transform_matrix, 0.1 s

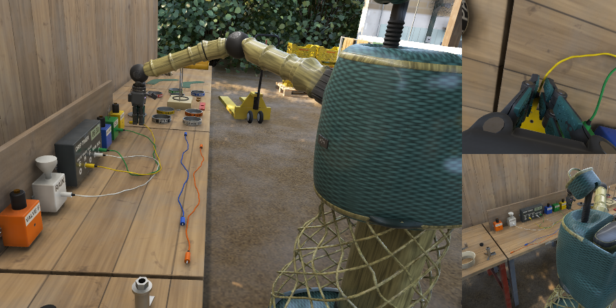R 764 -804 63, 3 -1 -100, 17 99 0, 12. Base. Camera 705 879 575, -23 -90 -37, -97 21 9
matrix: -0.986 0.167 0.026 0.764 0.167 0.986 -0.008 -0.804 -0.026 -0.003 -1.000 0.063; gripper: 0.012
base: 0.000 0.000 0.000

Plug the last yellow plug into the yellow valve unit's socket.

matrix: -0.986 0.167 0.026 0.764 0.167 0.986 -0.006 -0.805 -0.026 -0.002 -1.000 0.061; gripper: 0.000
